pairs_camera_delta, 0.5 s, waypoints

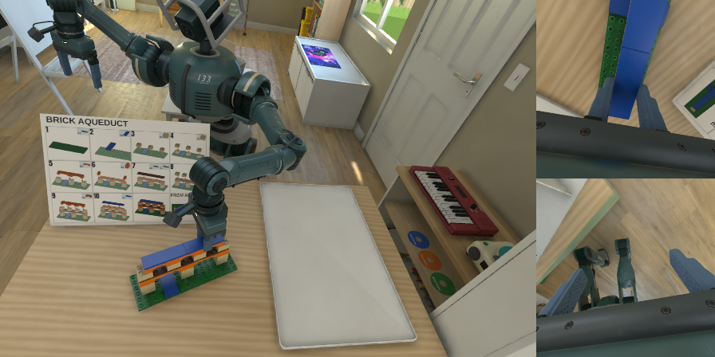R -560 -306 880, -17 73 66, -89 -40 22, 110. L -155 150 711, -19 74 64, -51 -63 58, 31. Base. Camera 1526, 17 -73 -66

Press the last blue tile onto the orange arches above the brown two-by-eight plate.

R: position x=+0 y=+2 z=-2 rotation rx=+0.2 ry=+0.0 rz=+0.0 | L: position x=+1 y=+1 z=+1 rotation rx=+1.0 ry=+0.4 rz=-0.2 grip=+12 | base forward=+0 left=+0 turn_left=+0.0
